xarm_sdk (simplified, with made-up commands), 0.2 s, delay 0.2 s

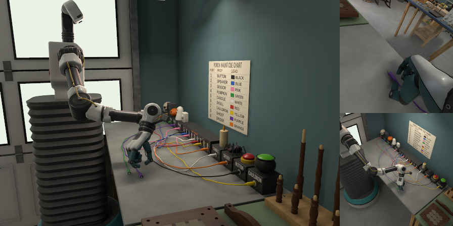R 280 -680 30, 11 -21 -97, -89 -45 -1, 12, tips 17 28 106, 18 66 108, 6 44 74, -10 40 66, -21 39 59. Base. Camera 116 -1596 419, 28 94 -19, 96 -29 -2
arm.set_servo_cartesian([279.7, -679.8, 29.8, -179.7, -13.7, -63.5])
arm.set_gripper_position(102)
arm.move_thumb(17.4, 28.4, 105.9)
arm.move_index(17.7, 66.2, 107.6)
arm.move_middle(6.0, 43.6, 74.3)
arm.move_ring(-9.7, 39.9, 65.7)
arm.move_little(-21.3, 39.2, 59.4)
base.move(0.0, 0.0, 0.0)

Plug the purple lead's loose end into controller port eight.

arm.set_servo_cartesian([273.2, -687.1, 23.9, -180.1, -13.8, -64.0])
arm.move_thumb(18.0, 28.5, 105.9)
arm.move_index(17.7, 66.3, 107.5)
arm.move_middle(5.7, 43.8, 73.8)
arm.move_ring(-9.8, 40.4, 65.8)
arm.move_little(-20.6, 38.8, 59.5)
